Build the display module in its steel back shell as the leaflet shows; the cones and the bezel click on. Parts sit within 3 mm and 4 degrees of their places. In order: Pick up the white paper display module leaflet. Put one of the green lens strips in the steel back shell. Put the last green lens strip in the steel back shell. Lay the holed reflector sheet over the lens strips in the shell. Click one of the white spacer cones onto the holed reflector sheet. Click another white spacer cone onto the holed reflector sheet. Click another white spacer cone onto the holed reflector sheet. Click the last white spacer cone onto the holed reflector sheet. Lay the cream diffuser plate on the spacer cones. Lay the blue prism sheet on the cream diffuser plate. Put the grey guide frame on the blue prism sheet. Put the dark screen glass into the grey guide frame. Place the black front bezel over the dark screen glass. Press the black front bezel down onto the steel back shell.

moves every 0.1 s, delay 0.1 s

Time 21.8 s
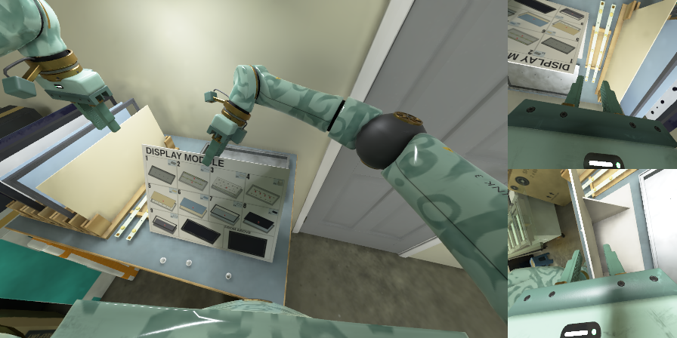C548 R470582331448578466521550584040e556544305 L409562342501600505403499524032e375528279 E504548

hold
hold
R500499500500500500460
hold
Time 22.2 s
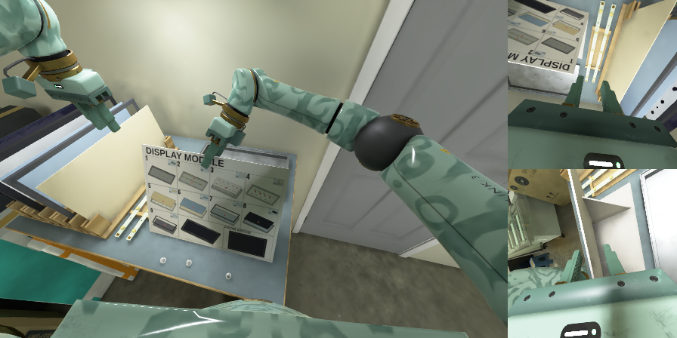C548 R470583330448578466521550584040e556545305 L409562342501600505403499524032e375528279 E504548

hold
hold
hold
hold
R501487500
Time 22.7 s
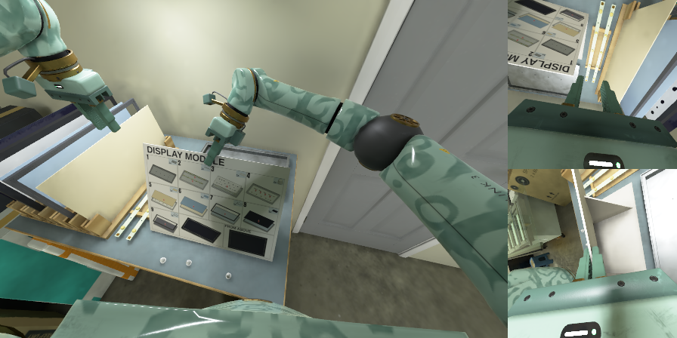C548 R470583330448578466521550584003e556544305 L409562342501600505403499524032e375528279 E504548

R503472499501501500500
R512462496501503500500e517486501
R525461492500505500500
R537467490501507500500
